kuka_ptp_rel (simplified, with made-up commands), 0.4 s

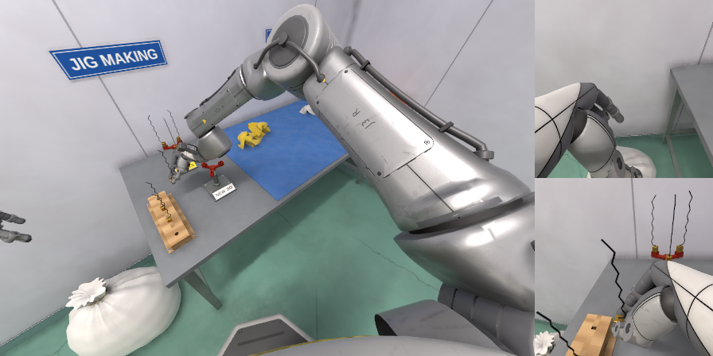R joints 114 13 -124 72 -133 -9 -42, 637 225 107, -28 59 -75, 90 43 1, 2, tips 16 36 135, 18 59 136, 7 48 71, -11 45 63. L joints 58 121 -77 115 -94 36 -105, 466 525 163, 19 -35 -92, -69 -72 13, 49, tips 11 -6 134, 16 -96 136, 7 -47 80, -11 -43 71. Torso joints 652. Base. Camera 135 -13 553, 69 -14 -71, -20 -98 0

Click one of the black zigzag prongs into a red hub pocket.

R: PTP_REL {A1 1.83, A2 9.62, A3 -3.86, A4 4.60, A5 -1.80, A6 -6.37, A7 -1.35}
R: GRIP(0.0)
R: SET_thumb({thumb_x 0.1, thumb_y 5.6, thumb_z -2.0})
R: SET_index({index_x 1.0, index_y -5.7, index_z -2.6})
R: SET_middle({middle_x 0.0, middle_y 1.1, middle_z -2.6})
R: SET_ring({ring_x 0.0, ring_y 0.4, ring_z -1.0})
L: PTP_REL {A1 -0.03, A2 -0.01, A3 -0.07, A4 -0.09, A5 0.11, A6 -0.11, A7 -0.14}
L: GRIP(49.0)
